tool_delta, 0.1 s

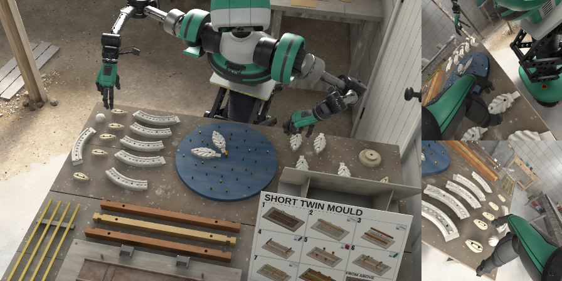R -373 1215 1360, 0 100 0, -17 0 -99, 96, tips 15 -12 123, 23 106 124, 6 106 125, -10 40 66, -21 39 60. L 354 1256 1207, 0 100 0, 97 0 -25, 57, tips 15 -10 124, 24 -83 125, 6 -83 125, -10 -40 66, -22 -39 60. Base. Camera 1309, 1 73 68, 100 -1 0

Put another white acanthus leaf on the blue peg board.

R500500500t500500500i499500500m499500500r500500500l501499500 L500500503500500500500t500500500i500500500m500500500r500500501l500500500 B500500500
